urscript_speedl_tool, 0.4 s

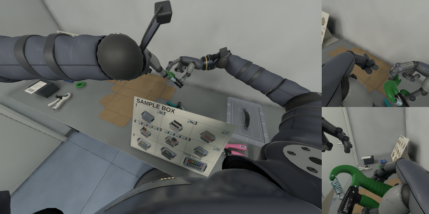R 59 316 407, -69 57 -45, -70 -36 61, 50, tips 15 14 124, 23 78 126, 7 80 125, -10 43 56, -22 42 51. L -3 231 341, 55 75 37, 51 4 -86, 76, tips 15 -1 124, 24 -92 126, 6 -92 126, -10 -40 66, -22 -40 59. Base. Camera 620, 0 81 59, 100 0 0

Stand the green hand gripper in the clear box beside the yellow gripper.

speedl(in_tool([0.001, 0.000, 0.001, 0.00, 0.00, 0.00]), a=5) # right
rq_move(160) # right
set_thumb([0.000, 0.000, 0.000]) # right
set_index([0.000, 0.000, 0.000]) # right
set_middle([0.000, 0.000, 0.000]) # right
set_ring([0.000, 0.000, 0.000]) # right
set_little([0.000, 0.000, 0.000]) # right
speedl(in_tool([-0.001, -0.006, 0.053, -0.03, 0.04, 0.00]), a=5) # left
rq_move(53) # left
set_thumb([0.000, 0.000, 0.000]) # left
set_index([0.000, 0.000, 0.000]) # left
set_middle([0.000, 0.000, 0.000]) # left
set_ring([0.000, 0.000, 0.000]) # left
set_little([0.000, 0.000, 0.000]) # left
set_base([0.000, 0.000, 0.000])
